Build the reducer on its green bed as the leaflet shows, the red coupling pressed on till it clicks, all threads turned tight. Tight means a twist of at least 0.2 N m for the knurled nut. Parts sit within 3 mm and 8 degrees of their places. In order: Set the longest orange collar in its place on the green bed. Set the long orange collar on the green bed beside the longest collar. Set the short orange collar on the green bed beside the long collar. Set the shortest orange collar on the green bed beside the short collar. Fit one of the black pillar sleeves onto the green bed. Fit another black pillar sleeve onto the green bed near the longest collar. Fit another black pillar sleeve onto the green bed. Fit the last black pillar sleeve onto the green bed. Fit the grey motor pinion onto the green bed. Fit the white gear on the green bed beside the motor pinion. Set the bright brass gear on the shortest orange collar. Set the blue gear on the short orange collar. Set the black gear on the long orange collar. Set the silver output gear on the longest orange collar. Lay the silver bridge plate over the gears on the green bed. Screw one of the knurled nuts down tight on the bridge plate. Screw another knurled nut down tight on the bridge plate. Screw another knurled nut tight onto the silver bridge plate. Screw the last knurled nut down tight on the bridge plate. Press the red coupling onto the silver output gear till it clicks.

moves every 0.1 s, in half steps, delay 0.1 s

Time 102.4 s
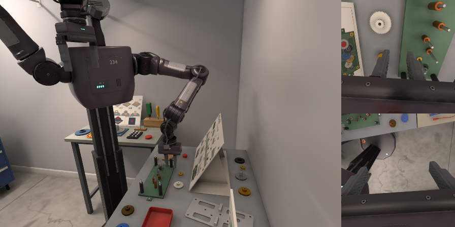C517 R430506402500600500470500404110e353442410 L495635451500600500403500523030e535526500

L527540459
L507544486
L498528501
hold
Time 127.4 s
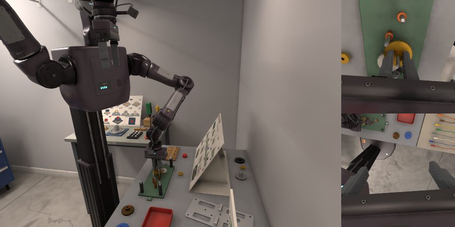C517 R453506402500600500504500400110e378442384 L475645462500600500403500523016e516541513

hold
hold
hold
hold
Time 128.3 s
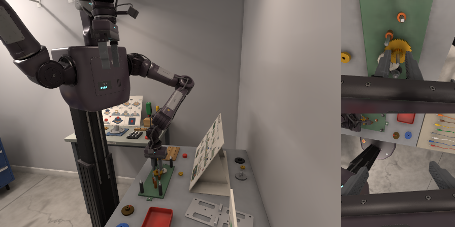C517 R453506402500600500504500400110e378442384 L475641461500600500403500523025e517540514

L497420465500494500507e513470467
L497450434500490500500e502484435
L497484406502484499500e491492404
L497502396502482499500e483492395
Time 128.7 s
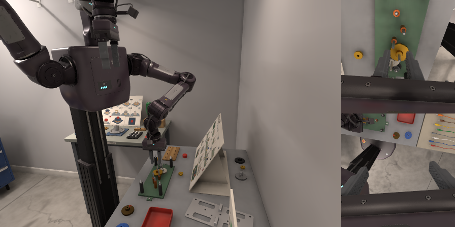C517 R453506402500600500504500400110e378442384 L475628453500600499402500519027e519535507

L498506395500484500500e477494406
L497506398498484501500
L497506398498482501500
L496508400500482500500
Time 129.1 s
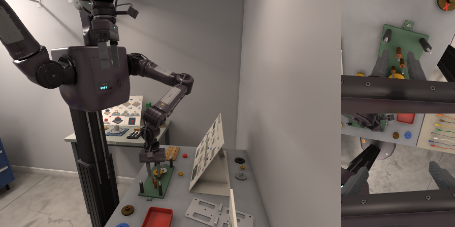C517 R453506401500600500504500400110e378442384 L474629427500600500400500504032e514534486

L497508402499484498500
L498522410499486498500
L499538423498488501500
L500546457498492501500
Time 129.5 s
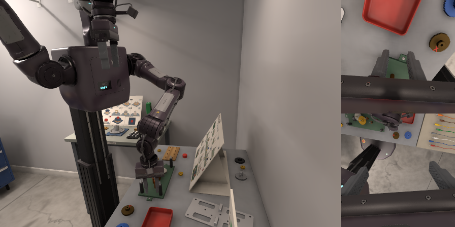C517 R453506402500600500504500400110e378442384 L474632408500600501400500493032e502537469

L502544488
L501528504
hold
hold
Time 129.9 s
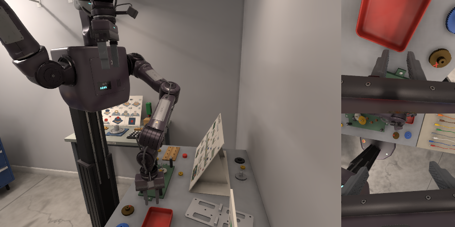C517 R453506402500600500504500400110e378442384 L474641402500600500401500489032e496541465

L501498502499500498500
hold
B500500499
B500500490
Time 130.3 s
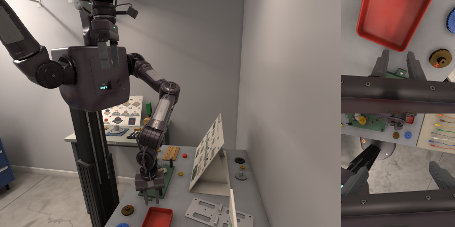C517 R453506401500600500504500400110e378442384 L474641401500600500401500489032e496541465

B500500475
B500500458
B500500445
B500500438
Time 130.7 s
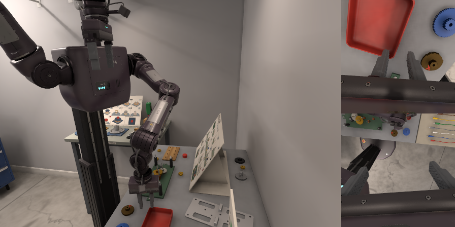C517 R448506399500600500497500400110e371442386 L469641397500600500400500496032e495541458

B500500436
B500500440
B500500449
B500500463
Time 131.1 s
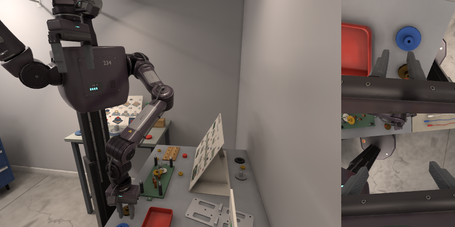C517 R429506390500600500476500403110e354442393 L450641384500600500402500518032e489541441

B500500480
hold
hold
hold
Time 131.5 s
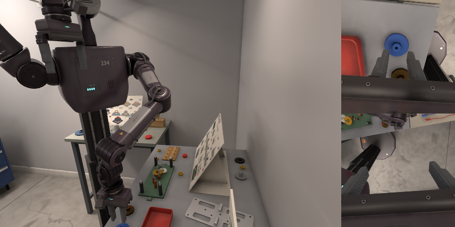C517 R425506389500600500471500404110e349442397 L445641382500600500403500523032e487541435

hold
hold
L501510504
L505518507
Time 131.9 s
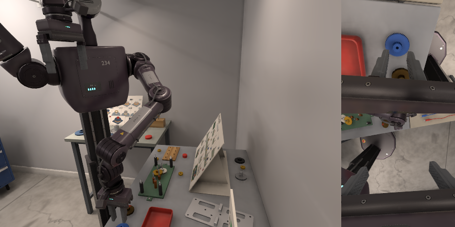C517 R425506389500600500471500404110e348442397 L445642382500600500403500523032e487541435

L505514507
hold
hold
hold
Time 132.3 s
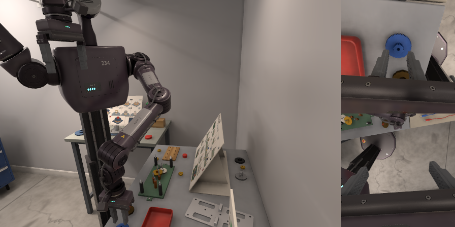C517 R425506389500600500471500404110e349442397 L446644383500600500403500523032e486542435

hold
hold
L500498504
hold
L501498504
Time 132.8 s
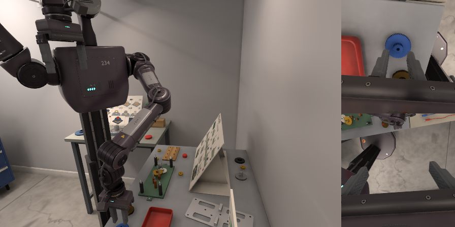C517 R425506389500600500471500404110e348442397 L446644383500600500403500523032e486542435

hold
hold
L500514500
L499530498
L500532500
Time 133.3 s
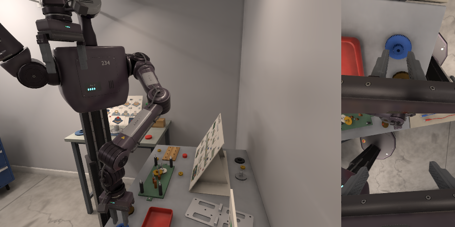C517 R425506389500600500471500404110e348442397 L446647383500600500403500523032e485542435

L500526500
L499514503
hold
hold
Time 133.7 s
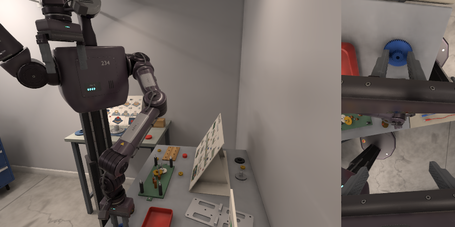C517 R425506389500600500471500404110e348442397 L446651382500600500403500523032e482545436

L501498504500498500468
hold
L501498502
hold
hold
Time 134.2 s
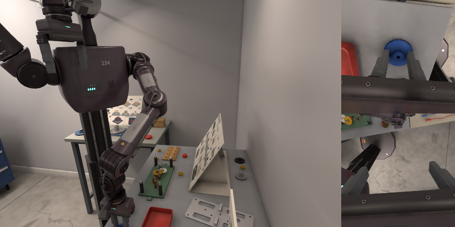C517 R425506389500600500471500404110e349442397 L446651382500600500402500522032e482545436

hold
hold
hold
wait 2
L499468503
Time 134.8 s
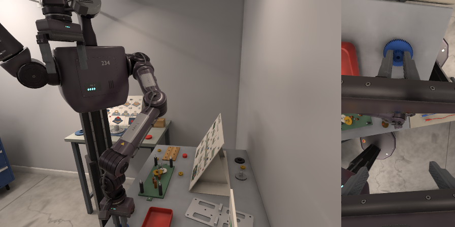C517 R425506389500600500471500404110e348442397 L446651382500600500402500522017e482545436

L500436504
L504414509
L508412520e549460504
L521432547e565468521
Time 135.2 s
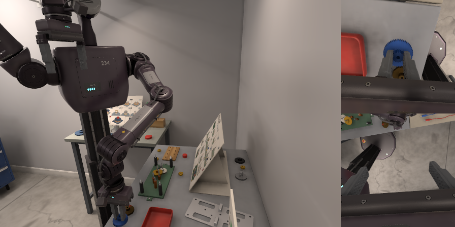C517 R425506389500600500471500404110e348442397 L446637383500600500402500522017e488541436

L533460575e574474535
L539480590e573474542
L540490594e568482550
L540494594e564492558
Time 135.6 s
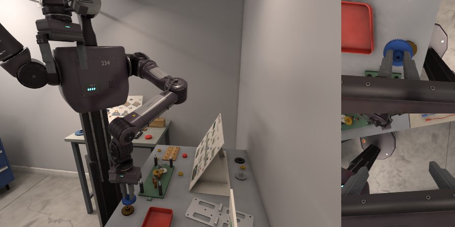C517 R425506389500600500471500404110e348442397 L454629399500600500402500522017e504534442

L540496594e560494564
L539494592e556494568
L537494593e553490571
L538496595e548488576
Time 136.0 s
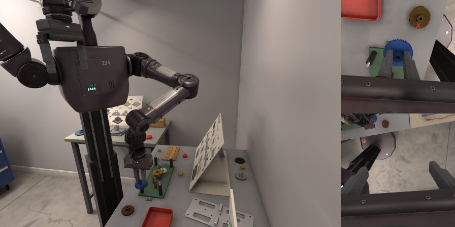C517 R425506389500600500471500404110e348442397 L462628419500600500402500522017e517532456

L539494592e546484581
L539494592e540484587
L539494590
L537498586
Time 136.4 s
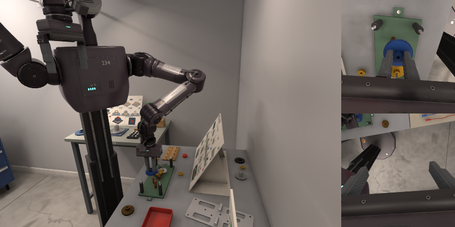C517 R425506389500600500471500404110e348442397 L472627439500600500402500522017e527529475

L533504582
L521520552
L508534520
L501524504
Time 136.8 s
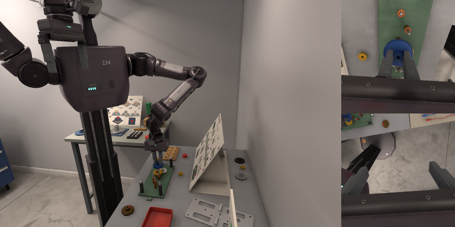C517 R426506390500600500471500404110e348442397 L478630453500600500402500522017e531527494

hold
L497500499
hold
hold
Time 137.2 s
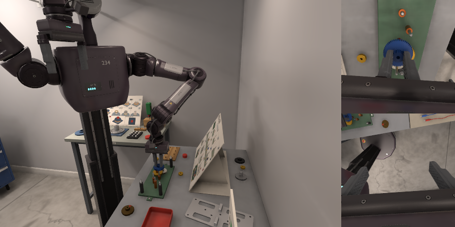C517 R426506389500600500471500404110e349442397 L478632453500600500402500522017e531528494

L496502501
L496506500
L497508499500502500500
L497508499
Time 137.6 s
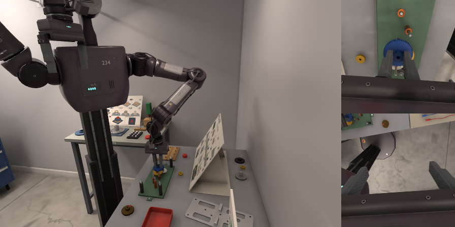C517 R426506390500600500471500404110e349442397 L478633453500600500402500522017e530529493

L496508501
L497508503
hold
L498500501
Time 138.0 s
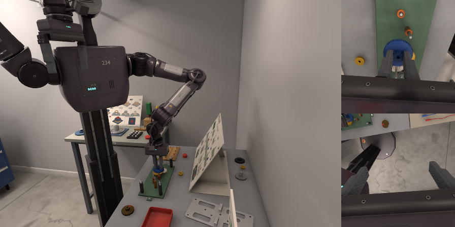C517 R426506389500600500471500404110e349442397 L477635453500600500403500523017e530530493

hold
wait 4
L497498499
hold
hold
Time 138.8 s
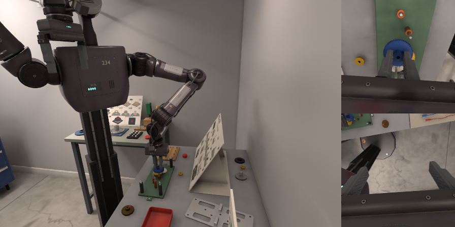C517 R426506390500600500471500404110e349442397 L477635453500600500403500523017e530530493

L496518501
L496536501
L496538501498500501500
L496532501499500503510
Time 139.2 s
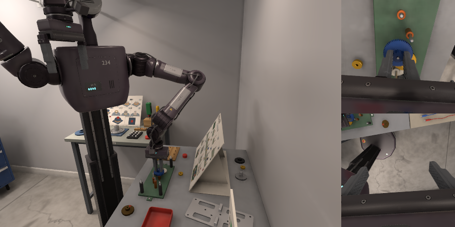C517 R426506390500600500471500404110e349442397 L477640453500600500403500523017e529532492

L496518501
L496504500500500500500
L498500501
hold
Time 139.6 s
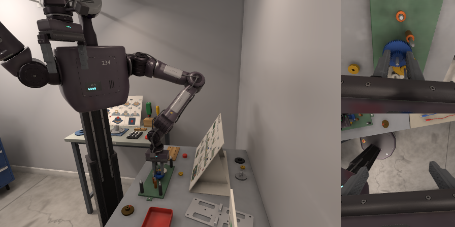C517 R426506390500600500471500404110e349442397 L477644453500600500403500523027e529534492

hold
hold
L498478501
L500458500
L505454502
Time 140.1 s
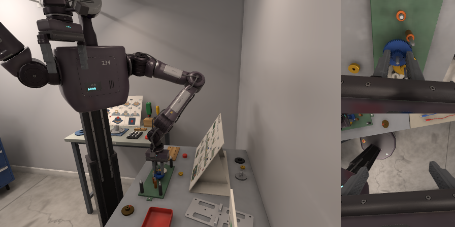C517 R426506390500600500471500404110e349442397 L477642453499600500403499523027e529533493

L512454502502500499540
L526450500502500499540
L539444501502500499540
L556434501504500500540
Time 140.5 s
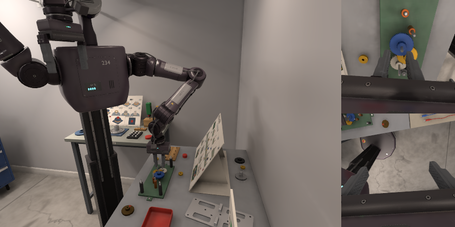C517 R425506390500600500471500404110e349442397 L481631453500600501403500523031e531527497

L567426501504500500530
L574424500504500499500
L576426502
L577428499500500500500
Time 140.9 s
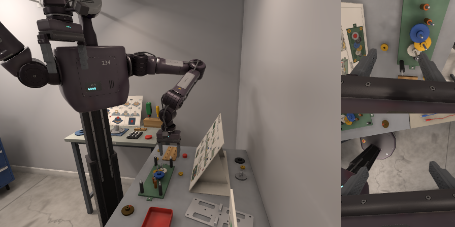C517 R426506390500600500471500404110e349442397 L495616453500600503403499523076e532517507

L576428497498502501500
L578428495496502500500
L579428494492502501500
L580430496490502502500
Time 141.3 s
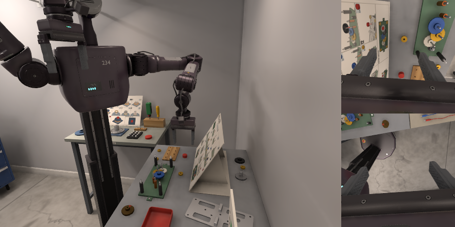C517 R426506390500600500471500404110e349442397 L511601452499600502403499523076e530510519

L580432496489502500500
L585438498488502498500
L590446503490502496500
L594454507491502495500
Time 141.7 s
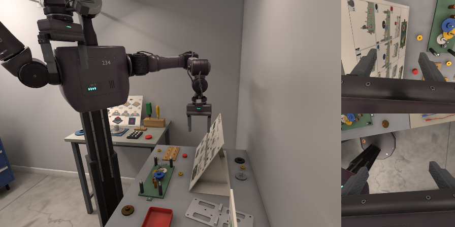C517 R426506390500600500471500404110e349442397 L532585451499600493403500525076e527507528

Re504500500 L598462512491504495500e496488506
L600470518493504494500e499488503
L600476524494502491500
L596488535497500493500
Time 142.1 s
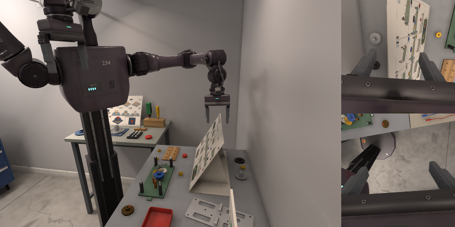C517 R426506390500600500471500404110e349442397 L554576454502599486404505528076e525505531

L593498544500496494500
L584508559503492497500
L572518572508488499500
L555530583512484502500
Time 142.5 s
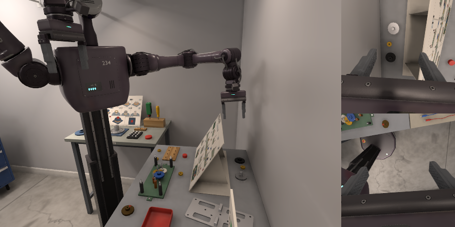C517 R426506390500600500471500404110e348442397 L576576463505599486404509525076e526505530

L542542587513482506500
L530560580513482506500
L521576567510484504500
L514588550508486503500
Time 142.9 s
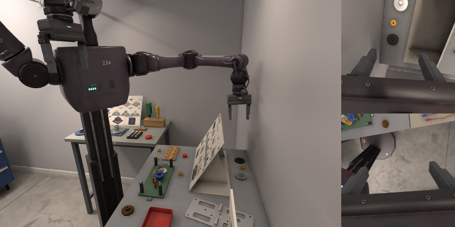C517 R426506390500600500471500404110e348442397 L587586482502600495401503513076e526507528

L508596536505490502500e512510471
L504600520503496501500
L500602511503498501500
L498606505
